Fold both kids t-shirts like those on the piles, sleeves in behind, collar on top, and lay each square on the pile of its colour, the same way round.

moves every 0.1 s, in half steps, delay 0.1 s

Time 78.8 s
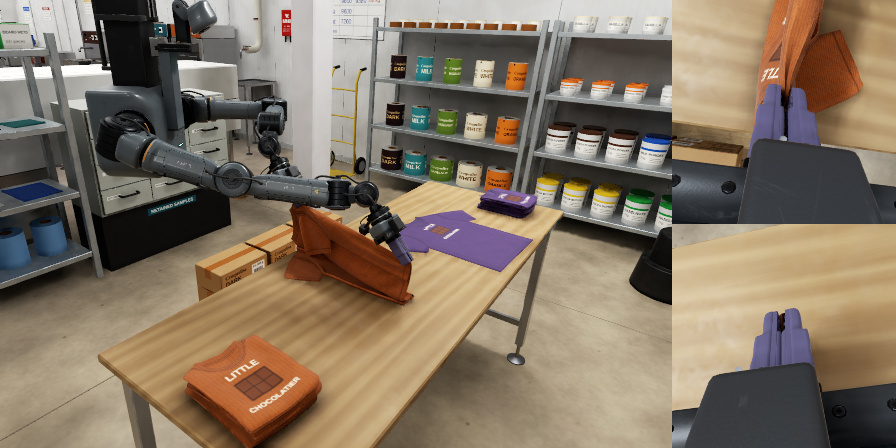C523 R547647525554574460440501420004e427601550 L469636599550579463440501420007e437577698

R488514480506500497500 L484512479506500500500
R490514482506500497500 L483516478506500500500
R488516480506500497500 L481522476506500500500
R487520479506500497500 L480526475
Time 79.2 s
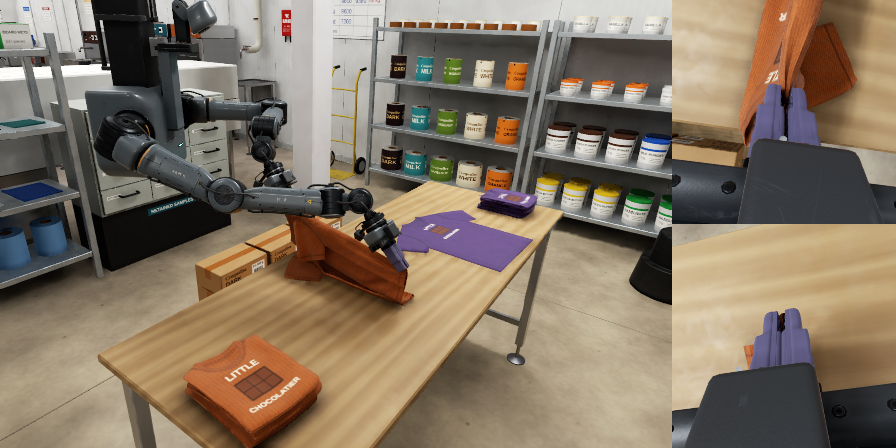C523 R544650520556574463440505420004e423609545 L466639594550580466440504420007e438577690

R488520480506500497500 L480530475504500501500
R488520483507500498500 L481532473506498500500e502508458
R488524480507500498500 L480534472506498500500e501510456
R488524480506500497500 L478538471504500501500e496514458
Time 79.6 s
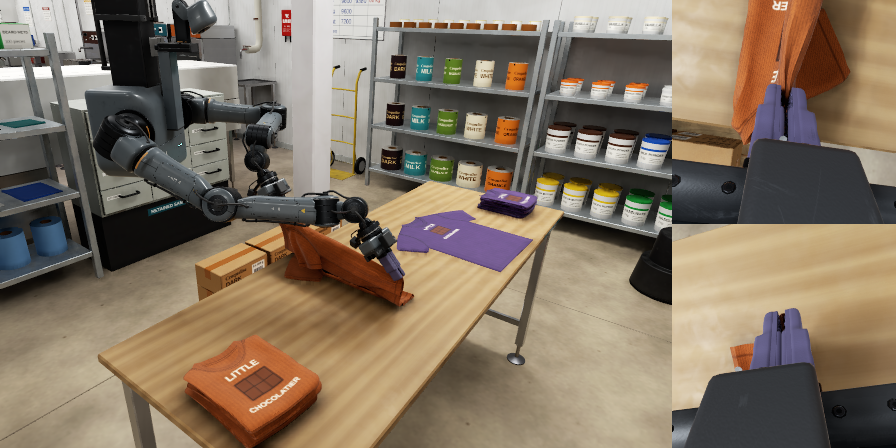C523 R541655516557575466440510421004e420614542 L461646588550581469440507420007e438580681

R487528482506498497500 L477538472504500501500e495514456
R488524483506498497500 L477538472504500501500
R488526480506500497500 L480540472504500501500
R490524482507500496500 L478540473507500501500
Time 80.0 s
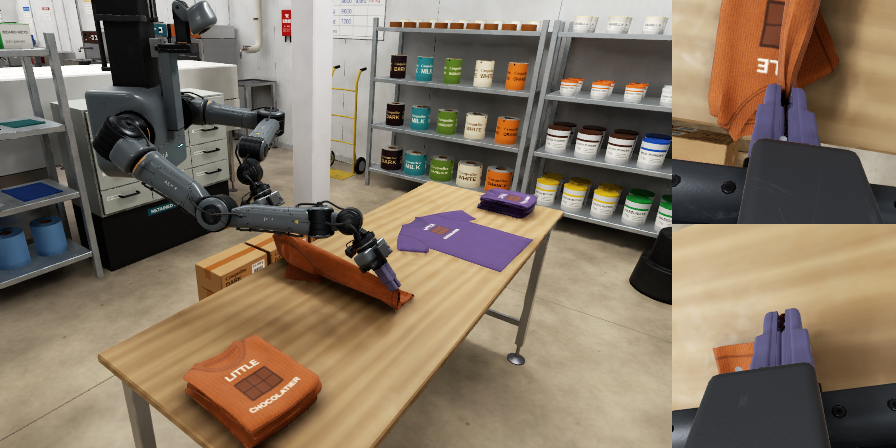C523 R538661512558576470441515421004e417620539 L456655581550582472440509420007e437583671

R488526483507500498500 L478538473
R488524483507500498500 L478538473504500501500
R490526485506500497500 L481538476504500501500
R490524485506500497500 L484534476506500500500
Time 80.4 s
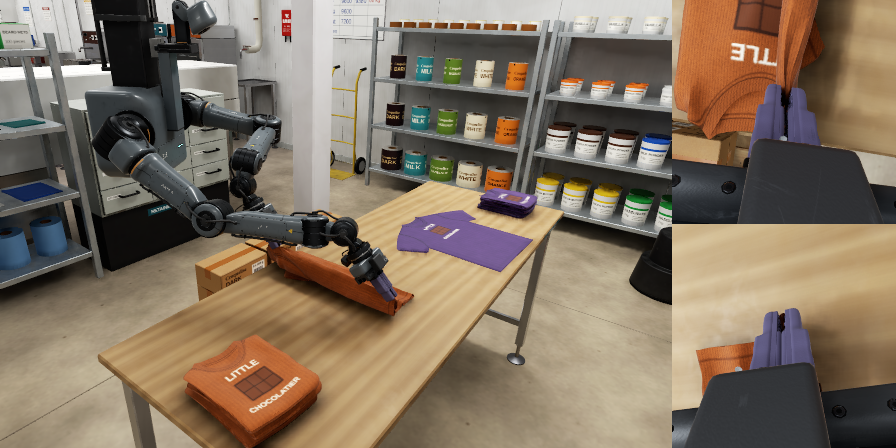C523 R536666508560576474441520422004e414623538 L452664575549584476440512421007e435588662

R490520485506500497500 L484530479506500500500
R491518486506500497500 L486526480504500501500
R491516489506500497500 L486524483504498501500
R491516489507500498500 L488520486504498501500
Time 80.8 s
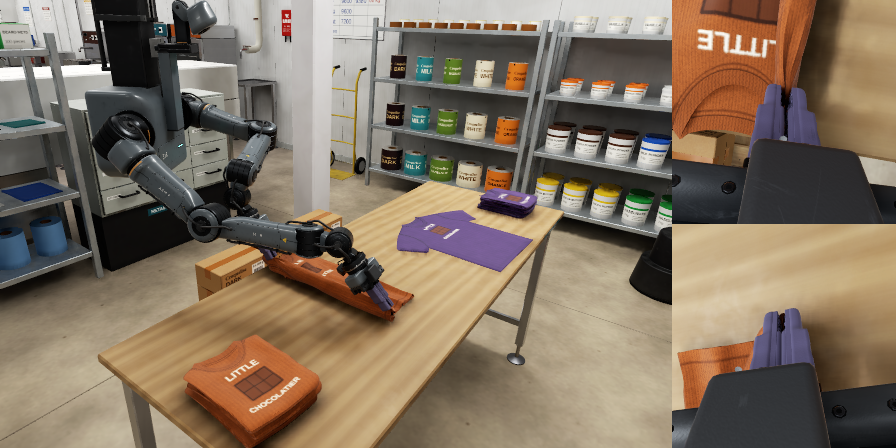C523 R534671504561576477441525423004e412625536 L448671570549585479440515421007e432592654

R491516489506500497500 L490514487503500500500
R493512487504500496500 L491512489504500499500
R494510489504500496500 L491512489
R493510487504500499500 L491510489501500499500e491498483
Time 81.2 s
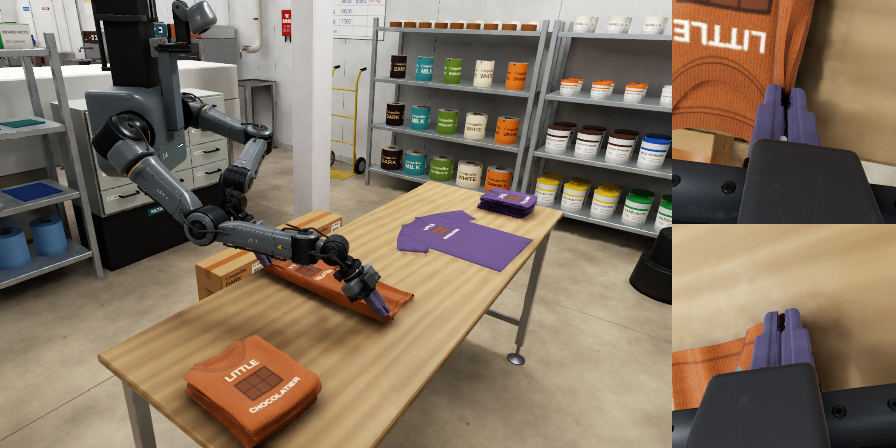C523 R532674502563575481442529424004e410627535 L446674568549585482441518421007e429594649

R493510490504500499500 L494510492
R494510492503500497500 L494508492501500499500
R493510493503500497500 L493508493504500499500
R496506493503500497500 L494506494
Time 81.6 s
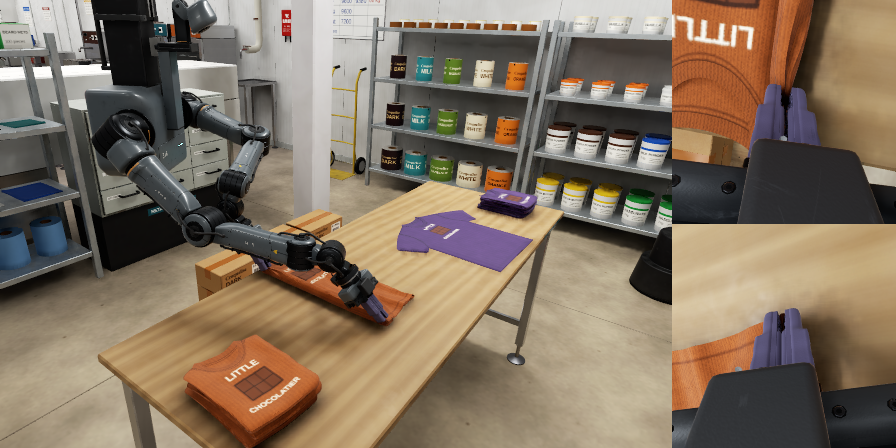C523 R530676500564575483443532425004e408628535 L444677565550585483441519422007e427595645

R499502496503500497500
hold
hold
hold
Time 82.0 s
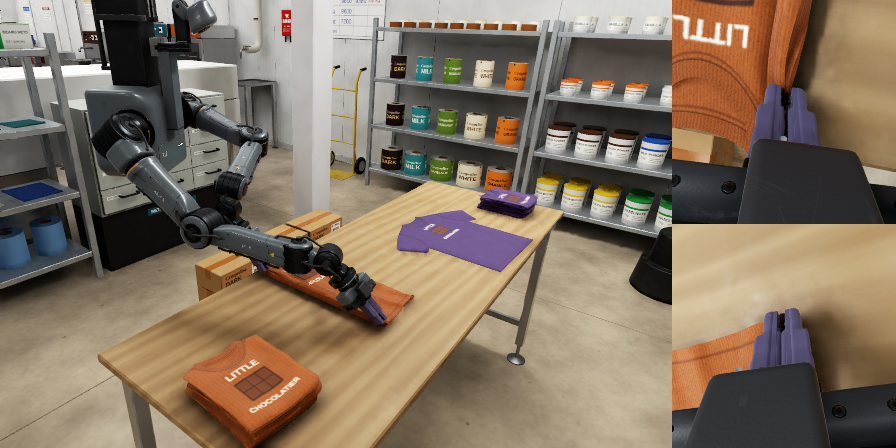C523 R529677499566574484443534425004e407628534 L444677565550585484441520422007e426595644

hold
hold
R500500500500500500512 L500500500499502499509
R500500500500500500519 L500500500497502497516
R497500497 L497500497496500499500
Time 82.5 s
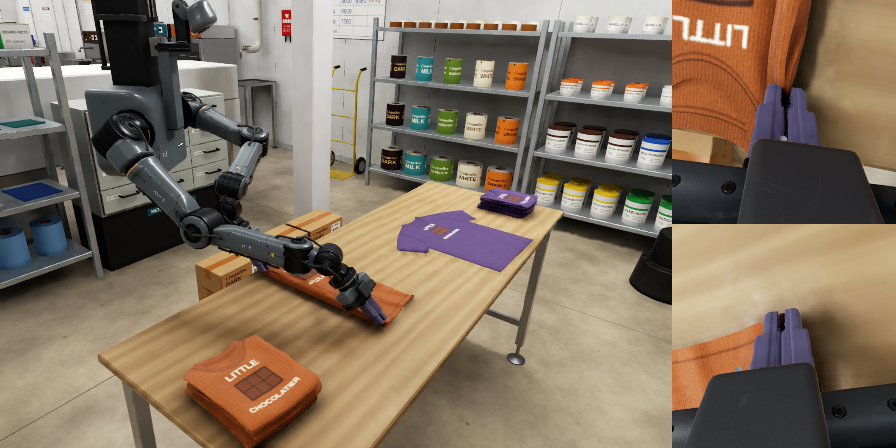C523 R529677499566574484443534425004e407628534 L444677565551584483441520422007e426595644

R494500494500500500526 L494500494493500499523e503512511
R491500492 L493500490492502500500e502522516
R489500492500500500528 L493500490492502500517e502520516
R489498489499500501500 L491498489492500500500e500516511
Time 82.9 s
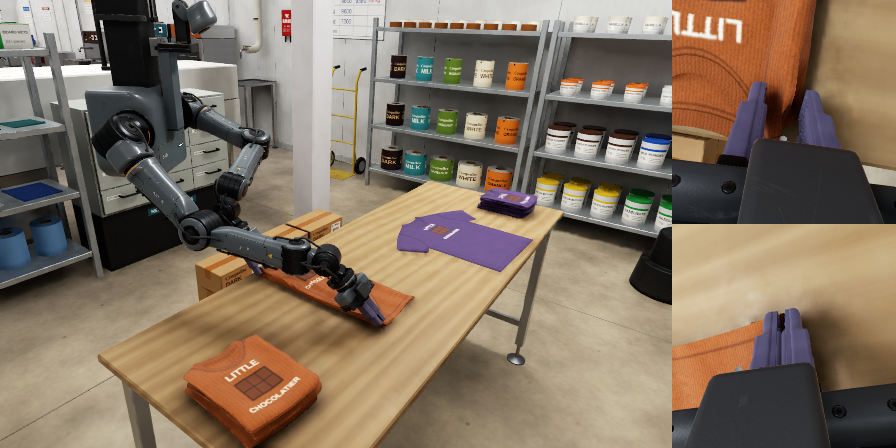C523 R528677498565574484443534425004e406630534 L442677563551583478440516422032e427598647

R490496487499500501529 L490496487492500503500e499516510
R488496486499500501500 L491494486492500503500e502512513
R489492489497500503505 L493492487492500503503
R490488490 L493490490490500504500
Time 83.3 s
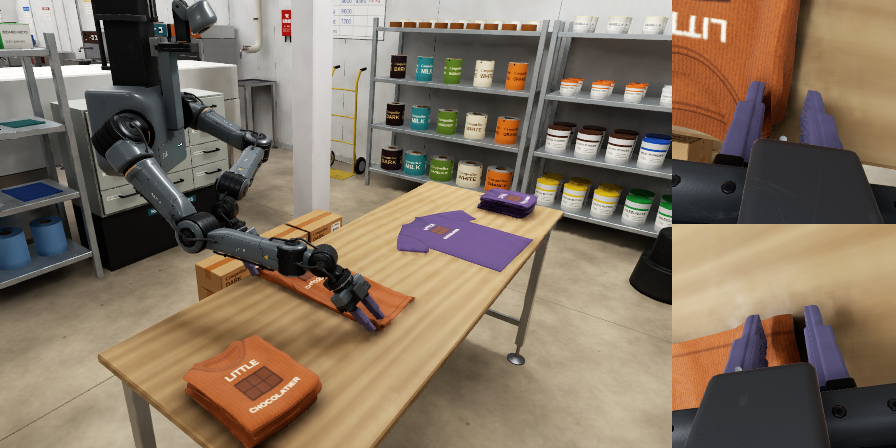C523 R525676495565574483443533425035e404631533 L440676560550582473440510421035e427601649

R493486493497500503505 L496486493492500503506
R494478497494500503500 L499478499493500502500
R492472503492500506505 L503470503496500501504
R490462507490500507500 L504460507497502503500
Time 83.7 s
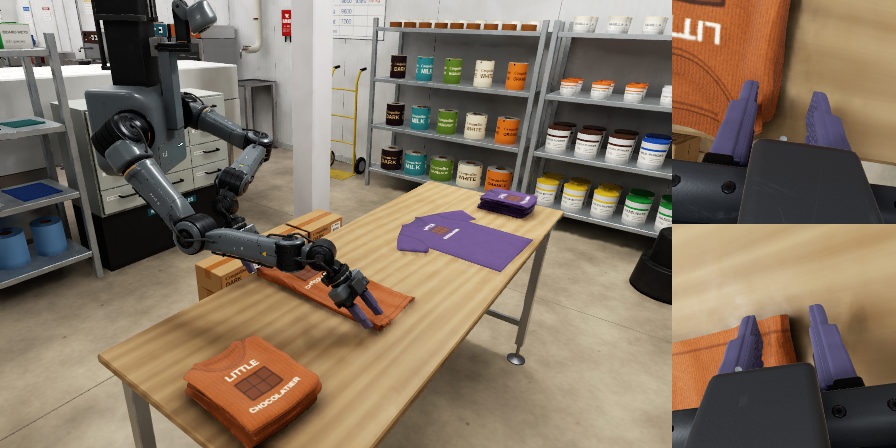C523 R523672494563575480442528424045e403632532 L440672559548582468440504420045e428601652

R487452510492500506505 L507452510497500503505e513476513
R487446510492500506500 L510448510
R487448510490500507505 L507448510499500501505
R489454509490500507500 L506454508497500503500
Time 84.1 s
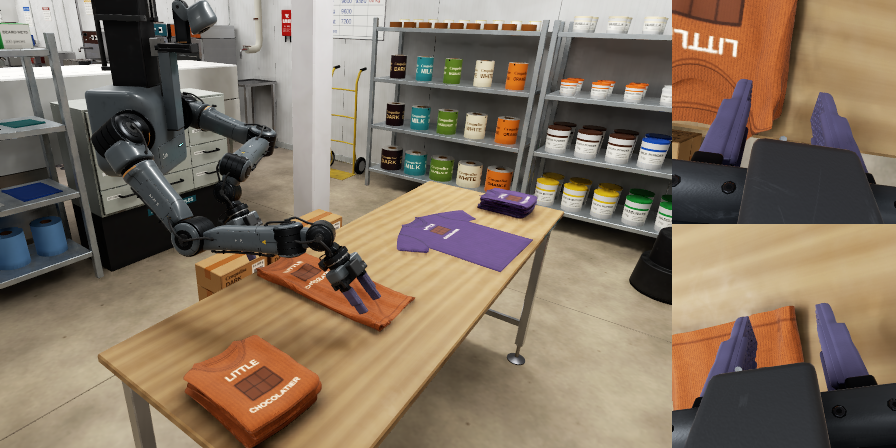C523 R521661496559577475441520422055e402633531 L441661561547582467440502420054e431596655

R492464509493500507500 L507464507497500503500
R496480504496500504500 L504480504
hold
R499500499
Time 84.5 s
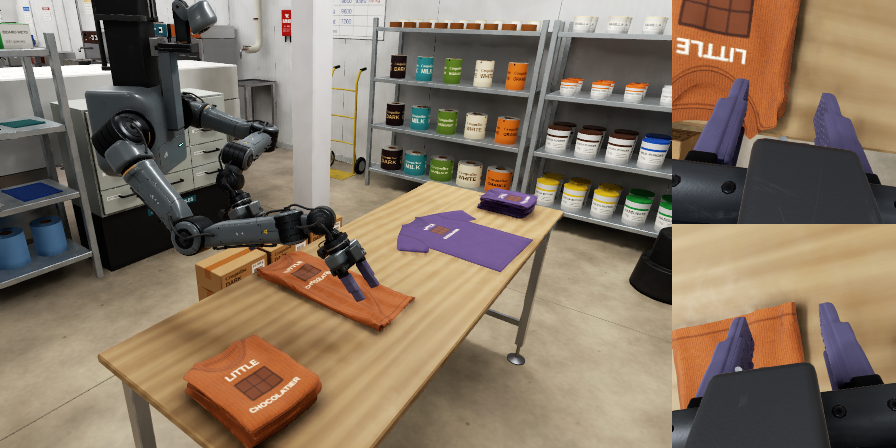C523 R519655498556578471440514421055e402632530 L442655563545582465439500420055e432593657

hold
L500500500
L500498497
L500494494499502499500
L500490489497504497500
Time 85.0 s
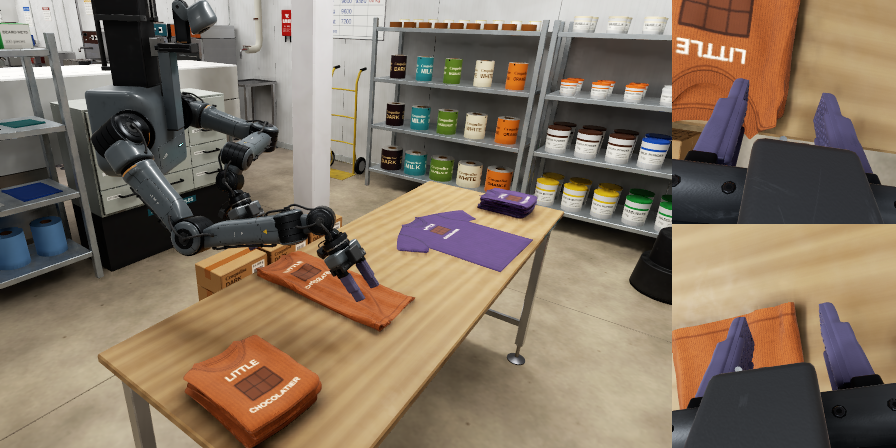C523 R519655498556578471440514421055e402632530 L442655562545582465440500420055e432593657

L503486483496506496500e500506503
L505478477494508497500e497514503
L507472473493510496500e496518504
L509468470493510493500e497516503
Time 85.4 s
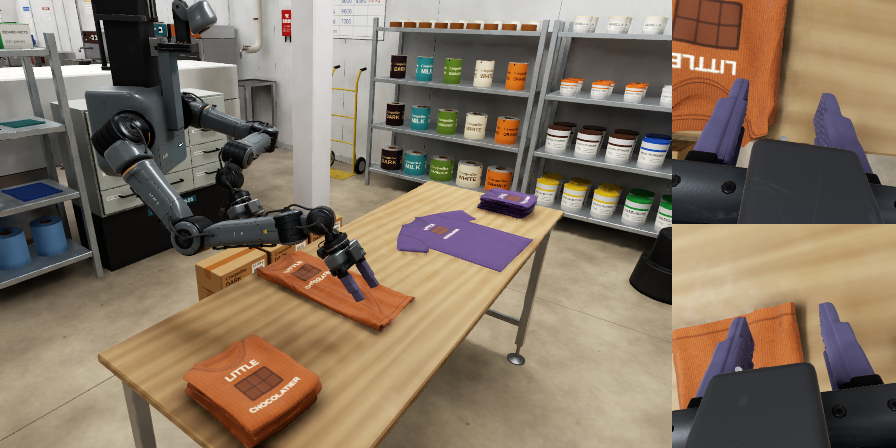C523 R519655498556578471440514421055e402632530 L443651559546580461436499423055e432594657

L512462470491512492500e496518504
L516456469493512490500e496522504
L525452471491510489500e494526506
L531448474491510486500e493524504
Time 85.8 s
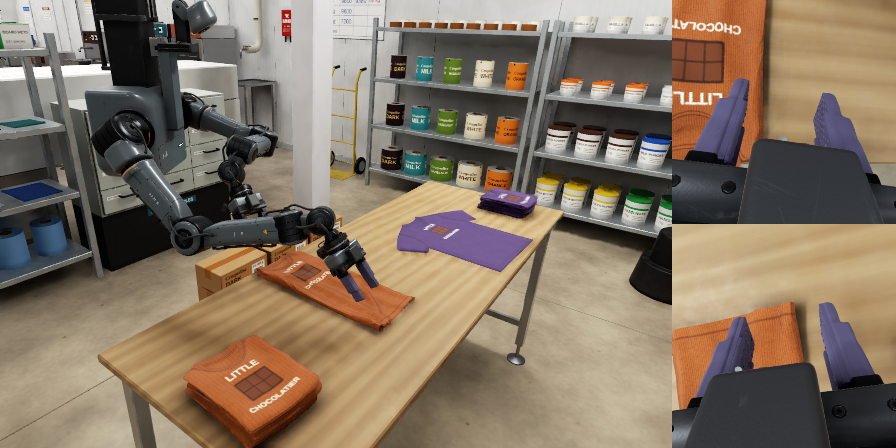C523 R519655498556578471440514421055e402632530 L445643552546575452429499429055e431598658

L539444480493508485500e494524506
L546442487493506485500e492532509
L557442496495504482500e490534510
L565444507498502482500e489532509
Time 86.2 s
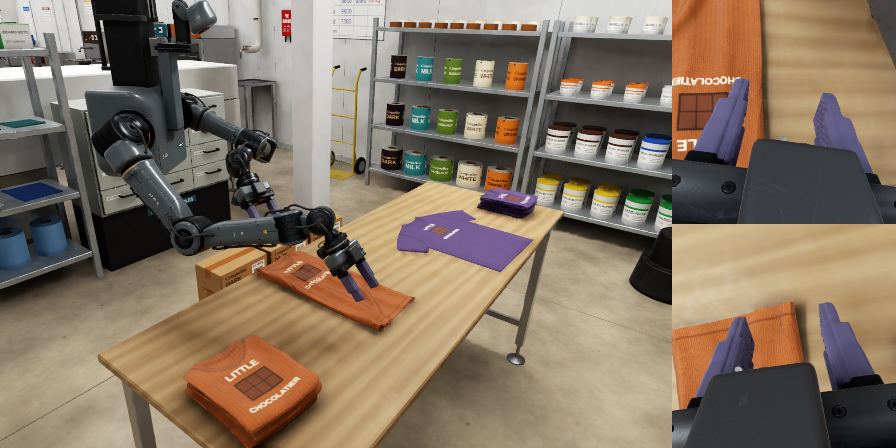C523 R519655498556578471440514421055e402632530 L452632547550567446425502434055e429604659

L572448520501500482500e487534510
L580456533504496482500e487538513
L584464545507494484500e486536512
L587476559511494486500e486534512
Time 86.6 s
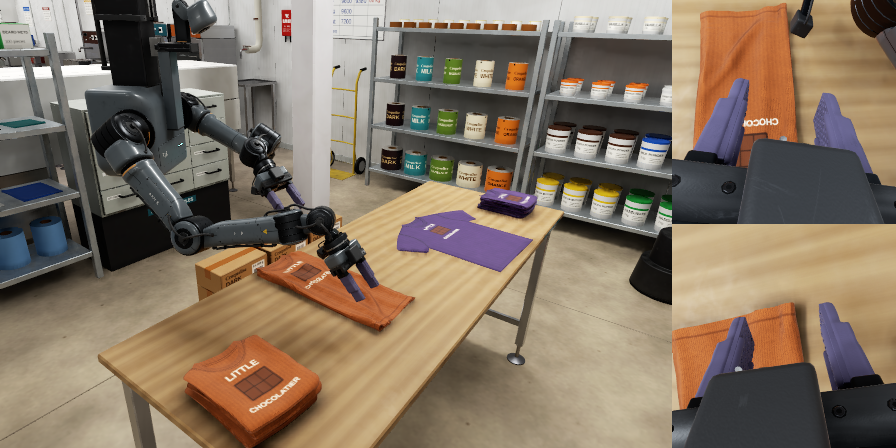C523 R519655498556578471440514421055e402632530 L470619551559559446426513434055e426612660

L592486572515492487500e485534513
L592496583520490491500e483530509
L583502586524492493500e486522506
L579508588530494495500e490516504
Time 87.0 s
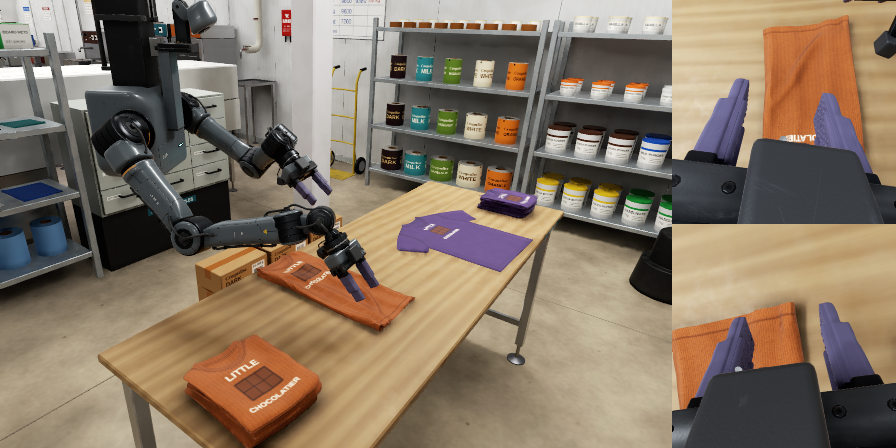C523 R519655498556578471440514421055e402632530 L490616567567560456432527432055e423619662

L572512589531496499500e493510499
L564516587531498502500e496508499
L552522584533502507500e496506499
L541530584531504511500e497502497
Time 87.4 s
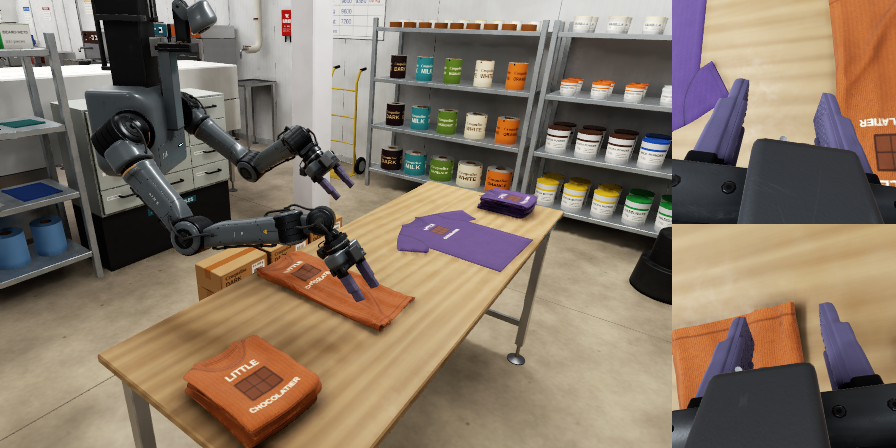C523 R519655498556578471440514421055e402632530 L507619587568568473434542438055e421622662

L532536582530506515500e497504497
L524542579527510518500e496504496
L514546572524514521500e496502496
L507550568522516524500e496502496
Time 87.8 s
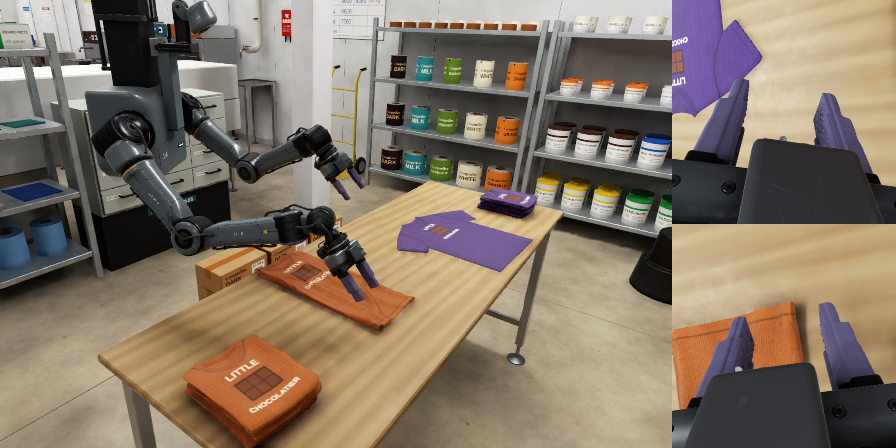C523 R519655498556578471440514421055e402632530 L515627605558580486425546452055e420624662

L498552562519516527500e496504496
L490550557515518525500
L485550550512520525500
L484548543509522525500
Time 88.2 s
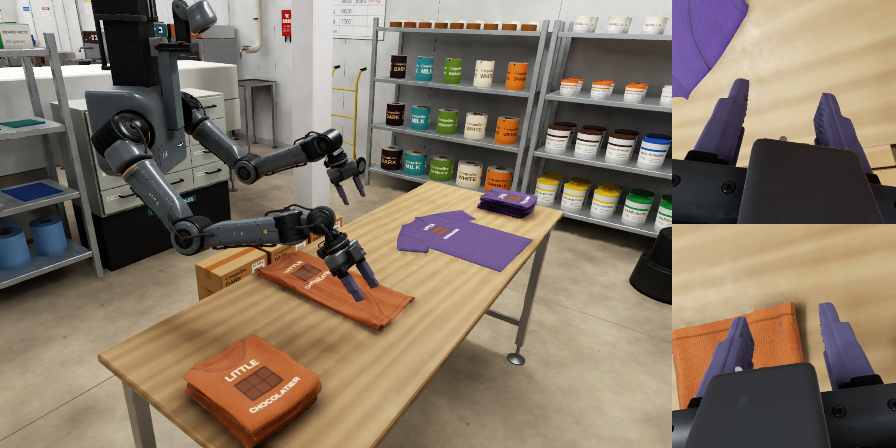C523 R519655497556578471440514421055e402632530 L515638619540591491412536469055e419625661

L479544536505522524500
L476542530502520521500e493510499
L476540524499518521500e493510499
L476536522497518520500
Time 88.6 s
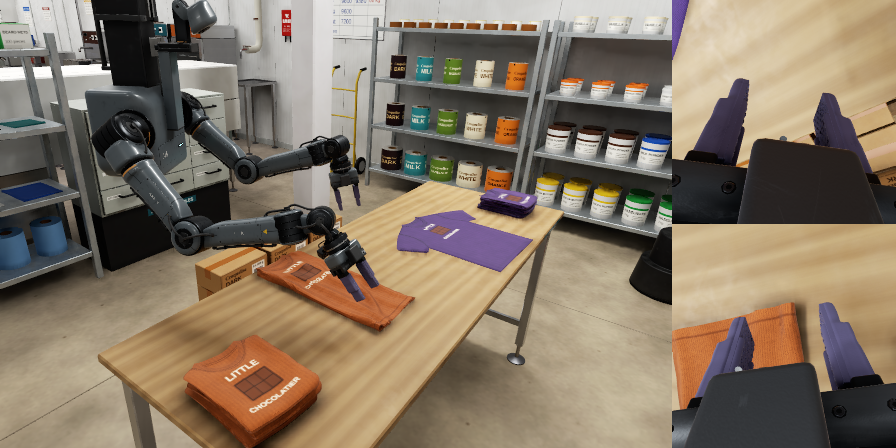C523 R519655498556578471440514421055e402632530 L510649628521597490403520486055e418625660

L480528517497518517500
L480524514497516514500
L482520510496512510500
L483518506496510510500
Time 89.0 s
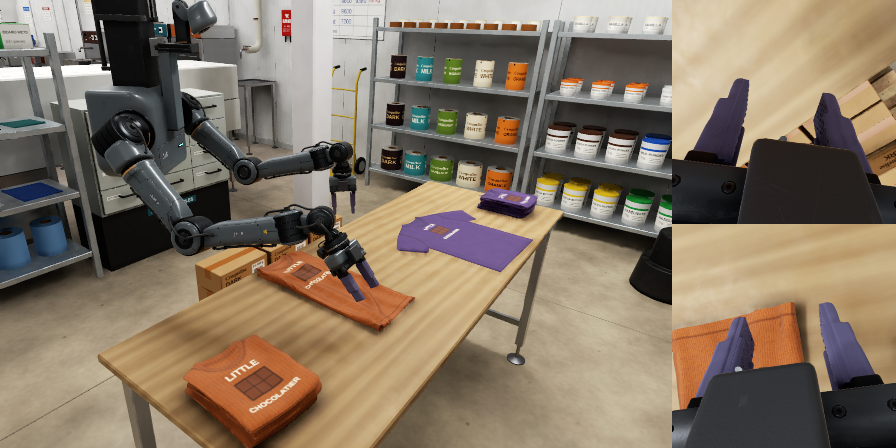C523 R519655498556578471440514421055e402632530 L506656632506599486400506499055e417626659

L489512503496508507500
L494506503499506504500
L497504503
L499502501
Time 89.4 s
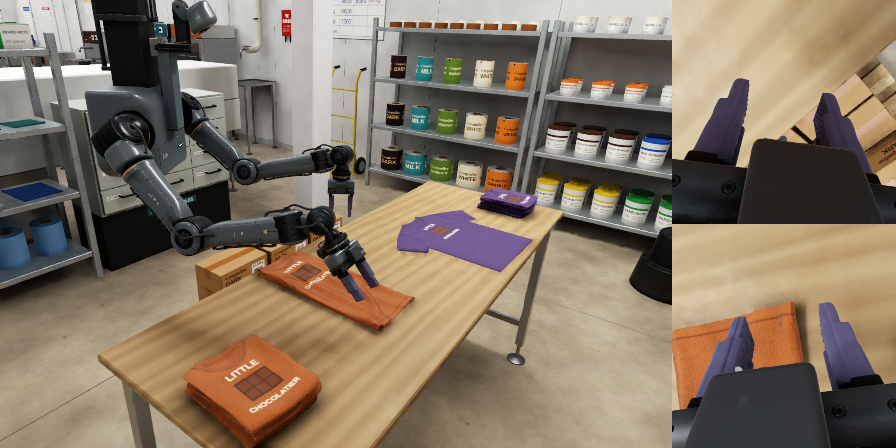C523 R519655498556578471440514421055e402632530 L503659633499598483400500505055e417626659

hold
hold
R500500503500498500500
R497500517497484503500
R493502533493470507500
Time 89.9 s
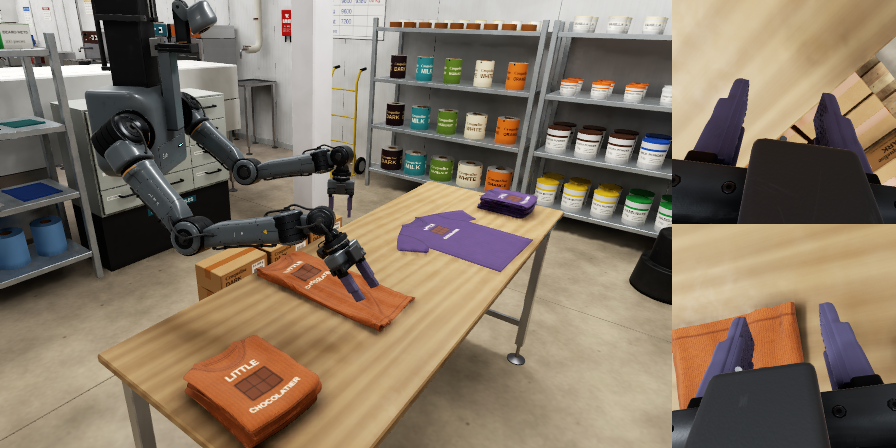C523 R519655498556578472441514421055e402632530 L503659633499599483400500505055e417626659

R491502541492464509500
R491502547494464509503 L500500500500500500503
R490502551494464509500
R490504554494462509500
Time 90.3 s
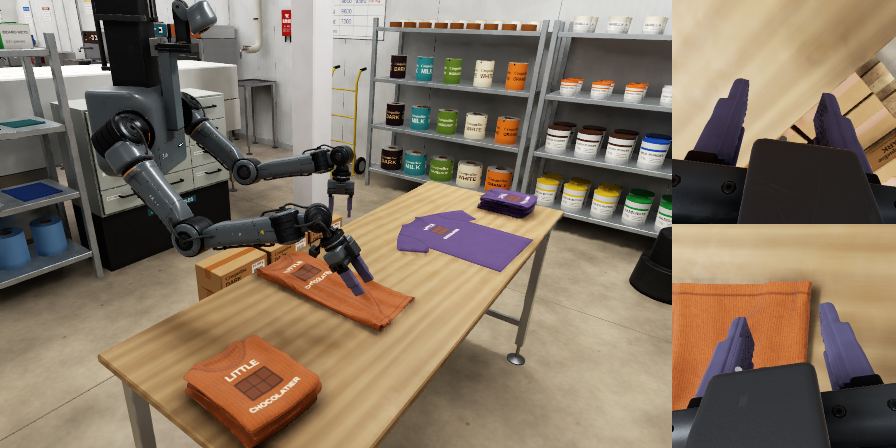C523 R517655506557580482462507408055e402635534 L503659633499599483400500505055e417626659

R488504555493462507500
R490502560492464509500
R487504562493464510500
R488502564494464509500
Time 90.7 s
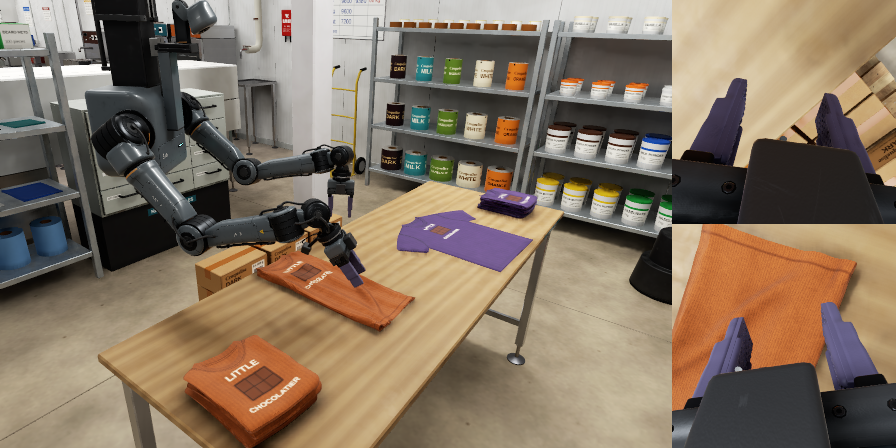C523 R515656519555583494490499401058e403636540 L503659633499599483400500505058e417626659

R487502565494464509500
R487502568493464507503 L500500500500500500503
R487502568493464507500
R487504568493464510500
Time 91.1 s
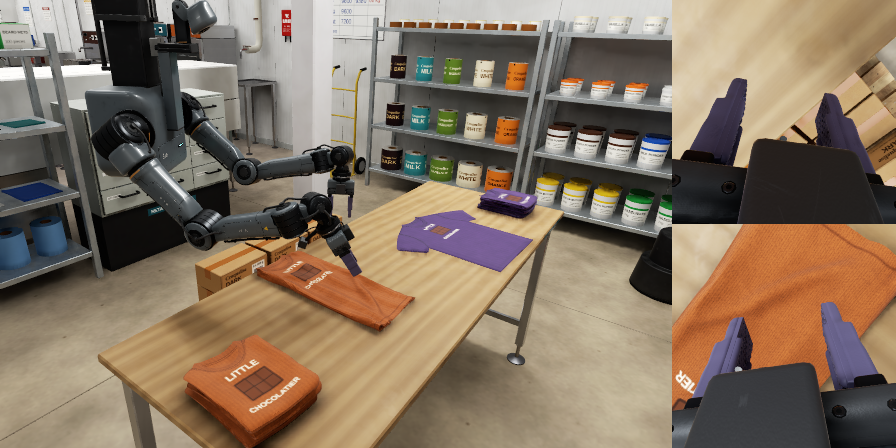C523 R512656534551586505518495402058e405636549 L503659633499599483400500505058e417626659

R487504571493462510500
R486504570494462509500
R486502570494464509500
R487504568492464509500
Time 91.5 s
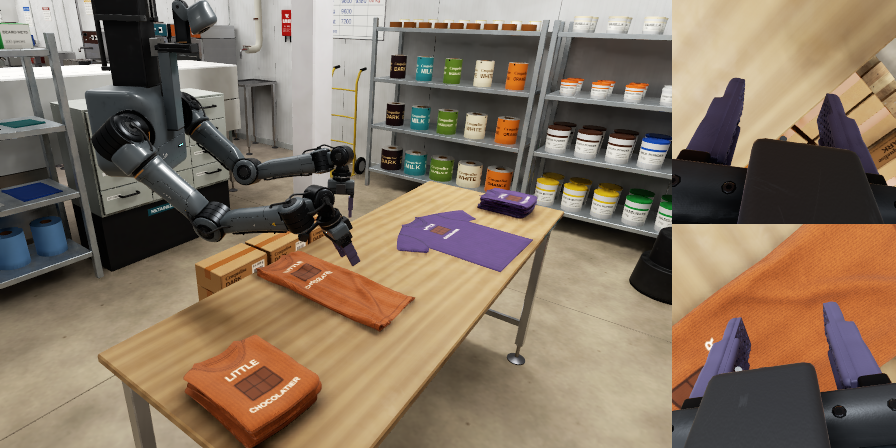C523 R509657549542590514546492412061e409633559 L503659633499599483400500505061e417626659

R488502567492464509500
R488502561494466509500
R492502537497480506500
R497502511499494501500e490510513
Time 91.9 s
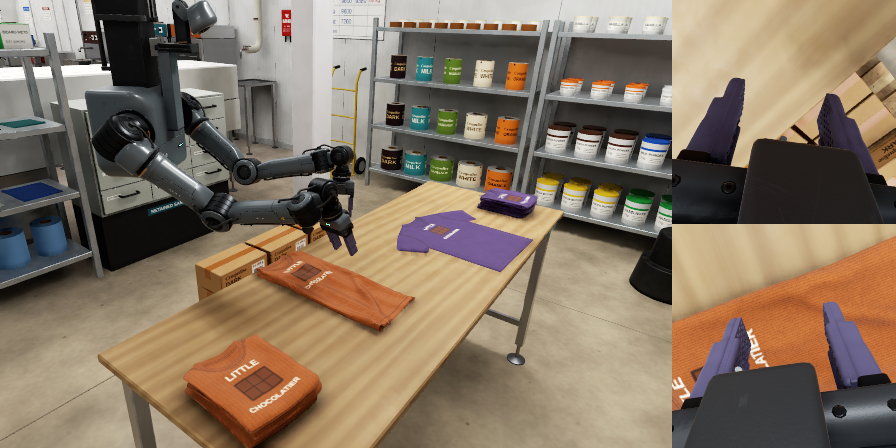C523 R506657564532593519569491428061e412629567 L503659633499599483400500505061e417626659

Re480520512
Re483518509
Re486514506
R500498500e486514506
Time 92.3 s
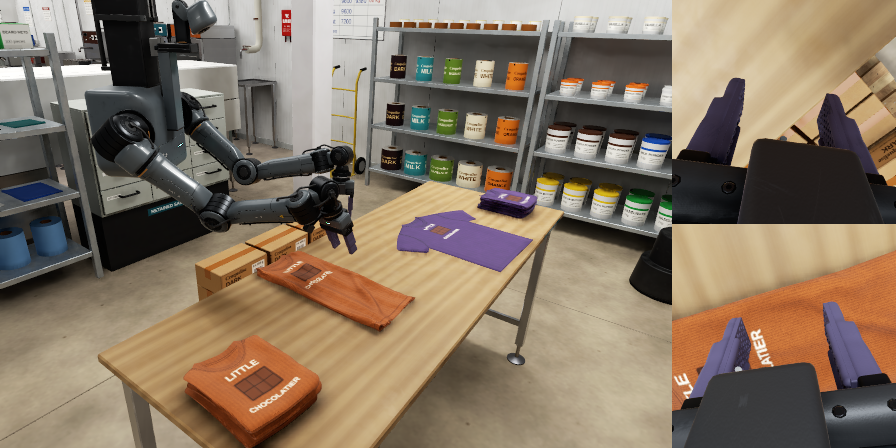C523 R506658566530593519571491430061e410632570 L502659633499599483400500505061e417626659

Re486514503
hold
Re490510499
hold
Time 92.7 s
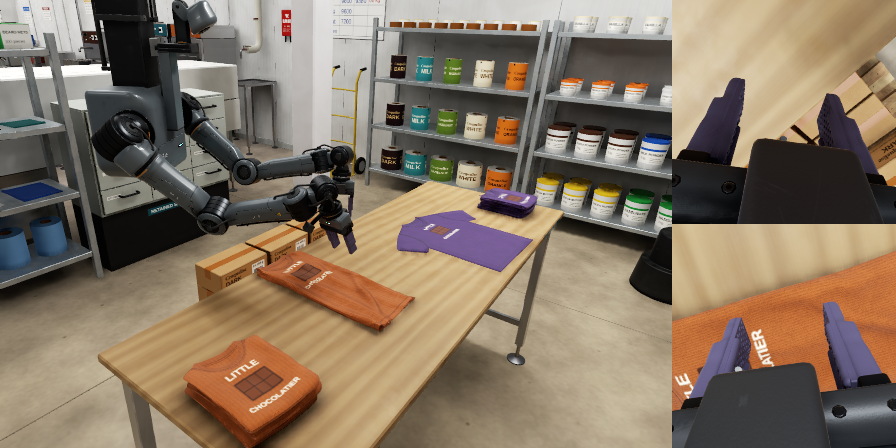C523 R506658566531593519571491430061e407634571 L503659633499599483400500505061e417626659

R499502507499496501503e494506500 L499500501500500500503
R495502531496482504500e500500508
R490502554493468507500
R488500561493464507500
